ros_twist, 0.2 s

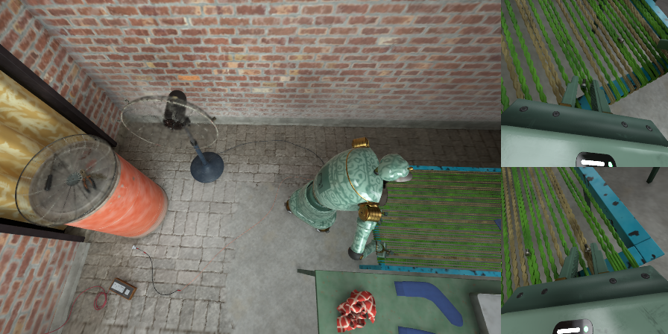R 506 -420 440, 73 -17 -67, -22 -97 1, 24. L 489 -179 439, 61 -40 -68, -55 -83 -1, 24. Base. Camera -495 -583 2359, -7 40 -91, 100 8 -4

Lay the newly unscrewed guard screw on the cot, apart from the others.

right_twist: {linear: {x: -0.011, y: 0.002, z: 0.024}, angular: {x: 0.00, y: 0.00, z: 0.00}}
right_gripper: {position: 0.025}
left_twist: {linear: {x: -0.010, y: 0.005, z: 0.022}, angular: {x: 0.00, y: 0.00, z: 0.00}}
left_gripper: {position: 0.024}
cmd_vel: {linear: {x: 0.000, y: 0.000}, angular: {z: 0.00}}
